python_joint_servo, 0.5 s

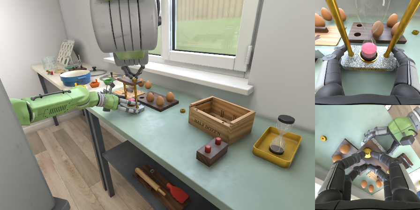R joints -23 13 44 58 115 154 34, 532 -6 181, 0 0 -100, -24 97 0, 9, tips 18 -11 145, 18 14 146, -18 7 144, -18 -9 144. L joints -9 -10 -3 94 60 -31 38, 533 40 30, 77 -47 -42, -52 -85 0, 102, tips 18 63 149, 18 -55 151, -18 -73 146, -18 79 143. Torso joints 825. Base. Camera -190 -322 390, 87 25 -43, 26 -96 -4
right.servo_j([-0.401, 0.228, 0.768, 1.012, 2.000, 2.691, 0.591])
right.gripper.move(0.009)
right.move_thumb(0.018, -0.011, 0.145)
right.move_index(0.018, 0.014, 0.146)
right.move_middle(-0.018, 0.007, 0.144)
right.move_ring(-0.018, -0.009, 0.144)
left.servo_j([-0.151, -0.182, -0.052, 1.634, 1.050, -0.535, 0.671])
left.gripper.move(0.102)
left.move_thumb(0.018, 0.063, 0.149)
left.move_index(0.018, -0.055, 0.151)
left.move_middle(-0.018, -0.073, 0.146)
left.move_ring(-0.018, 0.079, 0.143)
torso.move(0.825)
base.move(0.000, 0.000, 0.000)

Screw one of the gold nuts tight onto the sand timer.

right.servo_j([-0.372, 0.145, 0.848, 1.010, 2.010, 2.676, 1.738])
right.gripper.move(0.000)
right.move_thumb(0.018, -0.009, 0.144)
right.move_index(0.018, 0.008, 0.144)
left.servo_j([-0.151, -0.173, -0.067, 1.636, 1.059, -0.532, 0.660])
left.gripper.move(0.088)
left.move_thumb(0.018, 0.060, 0.150)
left.move_index(0.018, -0.039, 0.152)
left.move_middle(-0.018, -0.050, 0.151)
left.move_ring(-0.018, 0.050, 0.151)
torso.move(0.827)
